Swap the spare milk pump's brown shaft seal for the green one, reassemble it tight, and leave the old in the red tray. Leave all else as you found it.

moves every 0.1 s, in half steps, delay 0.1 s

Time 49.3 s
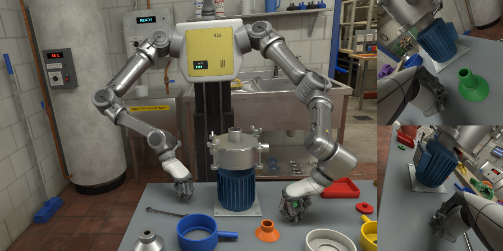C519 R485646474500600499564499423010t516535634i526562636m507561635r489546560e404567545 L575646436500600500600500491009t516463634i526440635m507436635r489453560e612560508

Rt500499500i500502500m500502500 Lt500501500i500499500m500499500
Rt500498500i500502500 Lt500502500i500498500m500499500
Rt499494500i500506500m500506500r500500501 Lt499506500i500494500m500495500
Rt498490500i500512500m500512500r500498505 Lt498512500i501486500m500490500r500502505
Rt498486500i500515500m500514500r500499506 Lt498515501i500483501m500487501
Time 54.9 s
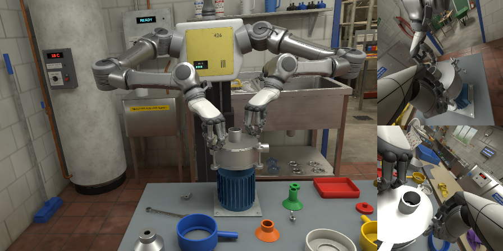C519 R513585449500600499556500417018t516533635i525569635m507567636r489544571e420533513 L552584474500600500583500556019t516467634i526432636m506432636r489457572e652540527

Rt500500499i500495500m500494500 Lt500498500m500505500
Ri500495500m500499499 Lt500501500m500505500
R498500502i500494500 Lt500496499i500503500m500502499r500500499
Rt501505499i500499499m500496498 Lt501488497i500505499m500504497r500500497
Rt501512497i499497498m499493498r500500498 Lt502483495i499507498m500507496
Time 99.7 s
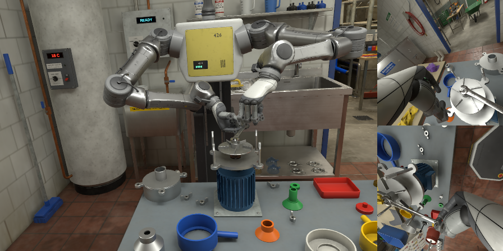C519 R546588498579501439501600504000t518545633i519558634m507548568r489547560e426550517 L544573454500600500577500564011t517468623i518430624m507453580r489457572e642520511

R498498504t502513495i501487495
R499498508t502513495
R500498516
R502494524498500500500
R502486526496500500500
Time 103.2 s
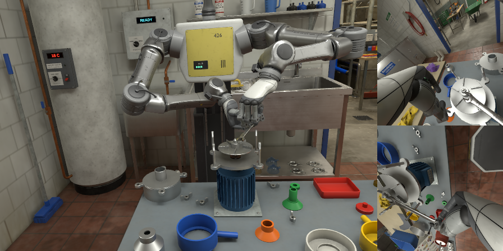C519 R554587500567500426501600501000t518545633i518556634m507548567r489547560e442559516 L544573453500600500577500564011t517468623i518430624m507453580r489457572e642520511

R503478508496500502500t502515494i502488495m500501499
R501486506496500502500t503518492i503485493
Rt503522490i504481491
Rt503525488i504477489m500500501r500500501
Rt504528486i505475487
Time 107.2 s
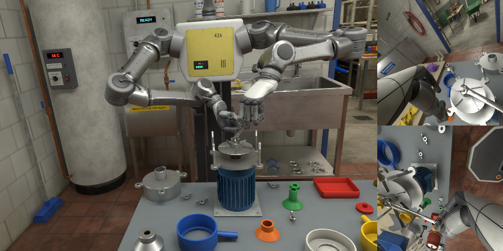C519 R546588498577506436497600506000t518545633i518557634m507549567r489547559e428548515 L544573453500600500577500564011t517468623i518430624m507453580r489457572e642520511

Rt502515494
Rt502514495i502489496
R498498502t502515494i502487495m500499501r500500501
Rt502514495i502489496
R498498504t502514495
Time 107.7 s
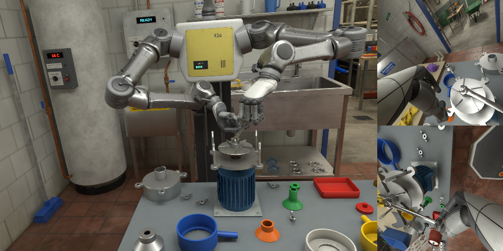C519 R545588498576502435501600504000t518545633i518557634m507549567r489547560e427552517 L544573454500600500577500564011t517468623i518430624m507453580r489457572e642520511

R499498508t502514495
R500496516t502514495i502488495
R502494524498500500500
R502488526496500502500
R502478524492500503500
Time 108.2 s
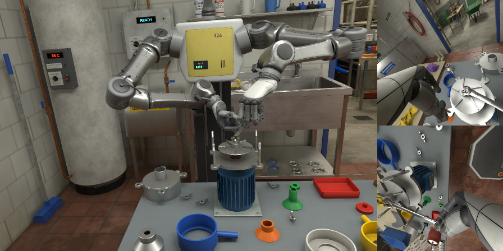C519 R546588501576502435501600503000t518545633i519558635m507548568r489547560e427553517 L544573454500600500577500564011t517468623i518430624m507453580r489457572e642520511

R502474518490500503500
R501478512490500503500t502515494i502486494
R501486506t503518492i503482492
R500492504t503522490i504479490
R498496502t503524488i503476488
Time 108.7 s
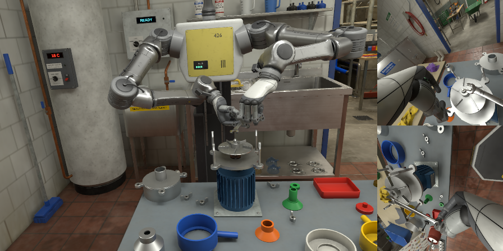C519 R546583504576500435498600497000t518546633i521558635m507548568r489547560e430552516 L544573454500600500577500564011t517468623i518430624m507453580r489457572e642520511

Rt503522490i502478489
Rt502517493i503483493m500501499r500500499
R494500503500498500500t502517493
R488500501504492498500t503519492i504482492
R484500500508488497500t502516494i503485494
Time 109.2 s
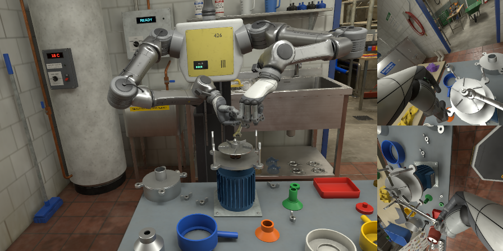C519 R546583505577500436499600498000t518546633i518558634m507549567r489547560e430552516 L544573454500600500577500564011t517468623i518430624m507453580r489457572e642520511

R482504496510488497500t503519492i504481492
R485510495506490497500t503523490i504478490m500499501r500500501
R492518497t504526487i505475487
R496520500502498500500t504529485i506472485
R498516498t504530484i506471484
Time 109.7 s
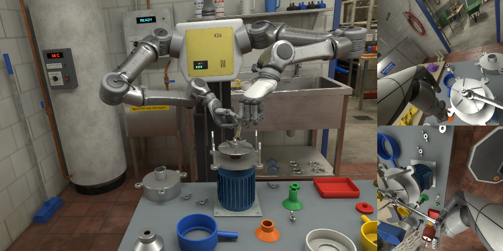C519 R543586504582501443501600503000t518546633i518557634m507548568r489547560e422548518 L544573454500600500577500564011t517468623i518430624m507453580r489457572e642520511

R498510498t504530484
Rt504530484
Rt504530484
Rt504530484
Rt504530484
R498496500t504530484
R498492502t504530484
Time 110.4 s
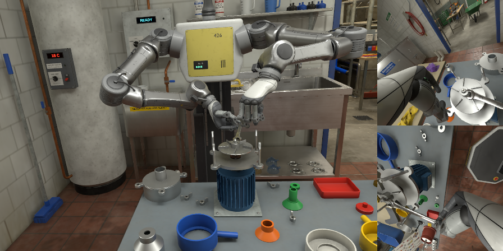C519 R543588504582502443501600504000t518546633i518557634m507548568r489547560e422549519 L544573454500600500577500564011t517468623i518430624m507453580r489457572e642520511

R498486504t504530484
R501478508498500500500t504530484
R501474510t503523489i505478489m500501499r500500499
R501478510t502515494i503485494e500496498
R499486506t502515494e498500502
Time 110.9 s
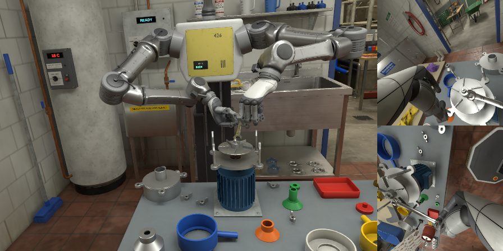C519 R543584505582502443500600504000t518546633i518557634m507549567r489547560e422547517 L544573453500600500577500564011t517468623i518430624m507453580r489457572e642520511

Rt502519492i503482492e498500502
Rt503523489i503478489
Rt503526488i501475487m500499501r500500501
Rt503524489i498477488
R504498502498504500500t504528486i503474486
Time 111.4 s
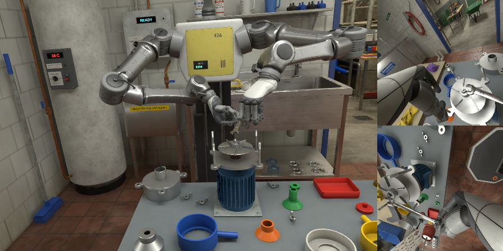C519 R543583505582502443500600504000t518546633i519557634m507549567r489547560e422547517 L544573454500600500577500564011t517468623i518430624m507453580r489457572e642520511

R510500501500510500500t504526487i504476488
R516502498500514498500t504528487i504475487
R518506494500514498500t504524488i504478489
R514512495500512500500t504528486i505475487
R506518497t505531484i506472485
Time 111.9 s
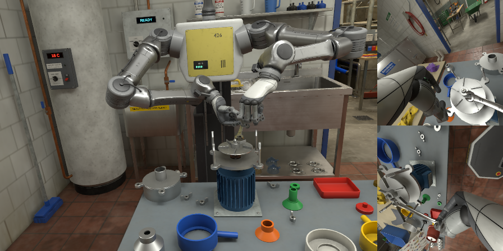C519 R546584504576501435502600504000t518546633i518557634m507548568r489547560e428552517 L544573454500600500577500564011t517468623i518430624m507453580r489457572e642520511

R500520500t504527487i504475487
R496516502t504524489i504478489
R496510502t503516493i503486494m500501499r500500499
Rt502513495i501489496
hold
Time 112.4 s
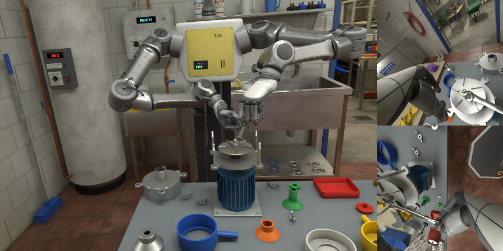C519 R547588503575502434501600504000t518545633i520557634m507549567r489547560e429555518 L544573454500600500577500564011t517468623i518430624m507453580r489457572e642520511

Rt503517494i501485494
Rt503514495i502489496
R498496504
R499492506m499500501r500500501
R501486508
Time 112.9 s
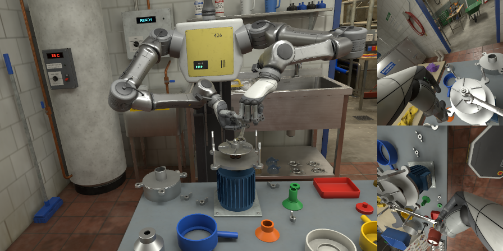C519 R547588503575502434501600504000t518545634i519557635m507549567r489547559e429555518 L544573454500600500577500564011t517468623i518430624m507453580r489457572e642520511

R501478510
R501474510
R499478508t503516493i502487494
R499486506t503519492i502483493
Rt504522490i503480491
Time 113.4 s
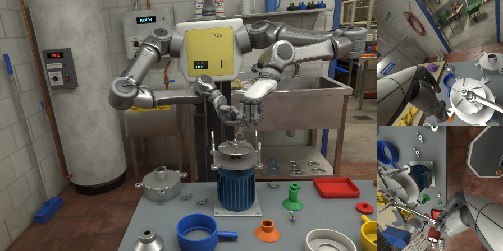C519 R547583505575502434501600504000t518545634i519557634m507549568r489547560e430553516 L544573454500600500577500564011t517468623i518430624m507453580r489457572e642520511

Rt504521491i504482492
Rt504522490i504481491
Rt503519492i503484493
R496500502496502500500t504524489i504479490
R494504503492508503500t505527487i505476488
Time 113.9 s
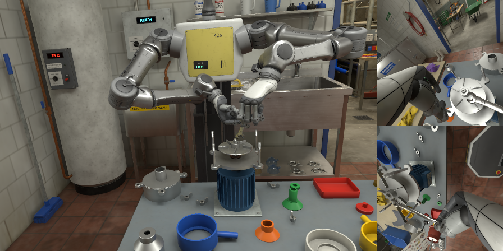C519 R547583505575502434501600504000t518545633i518557634m507549568r489547560e430553516 L544573454500600500577500564011t517468623i518430624m507453580r489457572e642520511

R490508501490512503500t505530485i506473486
R490510497490510503500t505531484i506472485
R491512493494508503500t504528486i505475487
R495516494500504500500t505531484i506472485
R498516496t505531484
